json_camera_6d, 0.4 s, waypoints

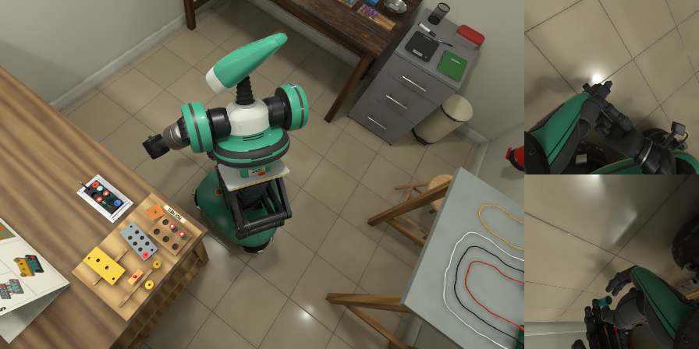R -351 -170 1778, -84 -47 27, -20 74 65, 29, tips 15 24 124, 24 68 126, 6 69 125, -10 40 66, -22 39 60. L -322 -184 1706, 76 52 38, 37 13 -92, 29, tips 56 -104 74, 27 -144 97, 6 -153 102, -19 -145 97, -39 -121 88. Base. Camera 1798, 14 -39 -91
{"right": {"position": [-0.351, -0.170, 1.778], "rotation": [0.508, -0.485, 0.711, -0.203, 0.735, 0.647], "gripper": 0.029, "thumb": [0.015, 0.024, 0.124], "index": [0.024, 0.068, 0.126], "middle": [0.006, 0.069, 0.125], "ring": [-0.010, 0.040, 0.066], "little": [-0.022, 0.039, 0.060]}, "left": {"position": [-0.322, -0.184, 1.706], "rotation": [0.530, -0.843, 0.092, 0.368, 0.131, -0.921], "gripper": 0.029, "thumb": [0.056, -0.104, 0.074], "index": [0.027, -0.144, 0.097], "middle": [0.006, -0.153, 0.102], "ring": [-0.019, -0.145, 0.097], "little": [-0.039, -0.121, 0.088]}, "base": [0.000, 0.000, 0.000]}

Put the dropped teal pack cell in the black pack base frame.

{"right": {"position": [-0.361, -0.175, 1.781], "rotation": [0.511, -0.483, 0.711, -0.207, 0.734, 0.647], "gripper": 0.016, "thumb": [0.015, 0.030, 0.124], "index": [0.024, 0.058, 0.126], "middle": [0.006, 0.060, 0.126], "ring": [-0.010, 0.040, 0.066], "little": [-0.021, 0.039, 0.059]}, "left": {"position": [-0.322, -0.184, 1.706], "rotation": [0.530, -0.843, 0.094, 0.377, 0.135, -0.916], "gripper": 0.029, "thumb": [0.057, -0.103, 0.074], "index": [0.026, -0.143, 0.097], "middle": [-0.012, -0.153, 0.100], "ring": [-0.003, -0.142, 0.099], "little": [-0.040, -0.122, 0.086]}, "base": [0.000, 0.000, -0.001]}
